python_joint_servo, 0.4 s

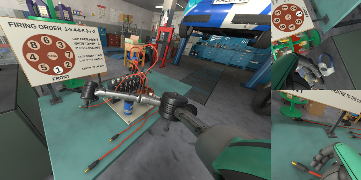R joints 84 27 -76 92 33 -76 89, 649 -37 847, 17 21 -96, 94 -34 9, 23, tips 15 28 125, 23 66 126, 6 66 126, -10 40 66, -21 39 59. L joints 102 76 -46 122 72 -99 -26, 470 369 1145, 35 68 -64, -75 61 25, 24, tips 15 -27 124, 24 -66 125, 7 -66 125, -10 -40 66, -21 -39 60. Torso joints 173. Base. Head -30 22. Camera 178 -46 1236, 70 -46 -54, -49 -87 11
right.servo_j([1.460, 0.480, -1.334, 1.600, 0.572, -1.329, 1.550])
right.gripper.move(0.023)
right.move_thumb(0.015, 0.028, 0.125)
right.move_index(0.023, 0.066, 0.126)
right.move_middle(0.006, 0.066, 0.126)
right.move_ring(-0.010, 0.040, 0.066)
right.move_little(-0.021, 0.039, 0.059)
left.servo_j([1.778, 1.331, -0.795, 2.130, 1.253, -1.735, -0.452])
left.gripper.move(0.024)
left.move_thumb(0.015, -0.027, 0.124)
left.move_index(0.024, -0.066, 0.125)
left.move_middle(0.007, -0.066, 0.125)
left.move_ring(-0.010, -0.040, 0.066)
left.move_little(-0.021, -0.039, 0.060)
torso.move(0.173)
base.move(0.000, 0.000, 0.000)
head.move(-0.521, 0.384)

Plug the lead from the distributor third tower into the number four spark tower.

right.servo_j([1.463, 0.387, -1.341, 1.460, 0.538, -1.312, 1.561])
right.move_index(0.024, 0.065, 0.125)
right.move_ring(-0.010, 0.040, 0.065)
right.move_little(-0.021, 0.040, 0.060)
left.servo_j([1.777, 1.332, -0.795, 2.129, 1.253, -1.733, -0.453])
head.move(-0.518, 0.384)
